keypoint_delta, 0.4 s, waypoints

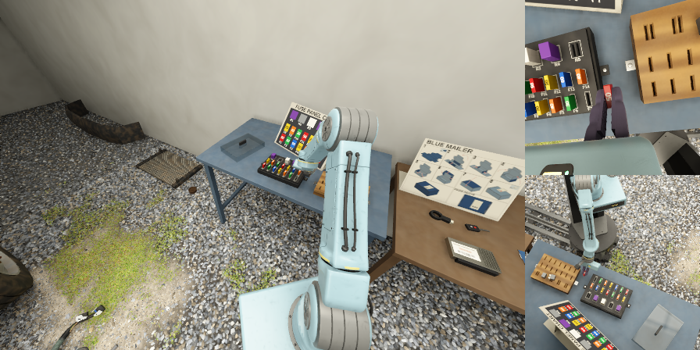R 245 607 673, 28 82 49, 87 0 -50, 7. Base. Head -12 43. Camera 713, 0 68 73, 100 0 0

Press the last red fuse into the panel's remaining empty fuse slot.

R446517519506500497493500505 B500500500 E501500
